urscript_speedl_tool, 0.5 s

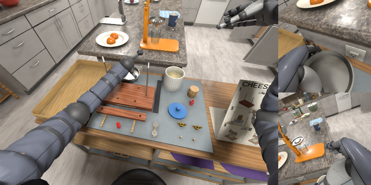R 292 159 450, -67 58 46, 57 0 82, 96, tips 15 -12 123, 21 106 124, 4 106 125, -13 107 122, -28 104 102. L -62 536 608, 28 93 25, 65 0 -76, 96, tips 17 24 117, 21 -120 116, 4 -118 119, -12 -114 118, -28 -107 101. Base. Head 2 51. Camera 598, 0 77 63, 100 0 0

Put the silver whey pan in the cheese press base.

speedl(in_tool([0.000, 0.000, 0.000, 0.00, 0.00, 0.00]), a=5) # right
rq_move(0) # right
set_thumb([0.000, 0.000, 0.000]) # right
set_index([0.000, 0.000, 0.000]) # right
set_middle([0.000, 0.000, 0.000]) # right
set_ring([0.000, 0.000, 0.000]) # right
set_little([0.000, 0.000, 0.000]) # right
speedl(in_tool([0.020, 0.095, -0.145, -0.09, 0.01, 0.23]), a=5) # left
rq_move(0) # left
set_thumb([-0.004, -0.008, 0.002]) # left
set_index([-0.001, 0.008, 0.003]) # left
set_middle([0.001, 0.006, 0.001]) # left
set_ring([-0.001, 0.003, -0.001]) # left
set_little([0.003, 0.004, 0.004]) # left
set_base([0.000, 0.000, 0.000])
set_head([0.00, 0.00])
